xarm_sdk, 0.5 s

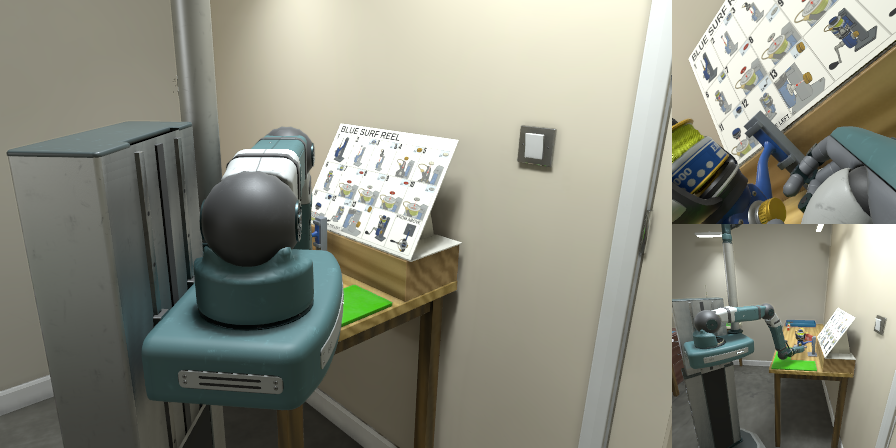R -35 706 895, -67 74 -6, 74 67 -2, 14, tips 17 26 106, 17 67 108, 6 43 73. Base. Camera 225 -571 1391, -11 95 -30, 99 12 0
arm.set_servo_cartesian([-34.6, 706.3, 894.9, -162.0, -86.1, 113.9])
arm.set_gripper_position(123)
arm.move_thumb(17.2, 26.3, 106.2)
arm.move_index(17.2, 67.0, 107.6)
arm.move_middle(6.2, 43.4, 72.9)
base.move(0.0, 0.0, 0.0)

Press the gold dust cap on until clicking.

arm.set_servo_cartesian([-29.9, 702.1, 895.6, -164.5, -86.6, 116.3])
arm.set_gripper_position(64)
arm.move_thumb(18.2, 31.4, 106.2)
arm.move_index(18.2, 62.1, 107.7)
arm.move_middle(5.7, 43.8, 73.5)
base.move(0.2, 0.0, 0.0)
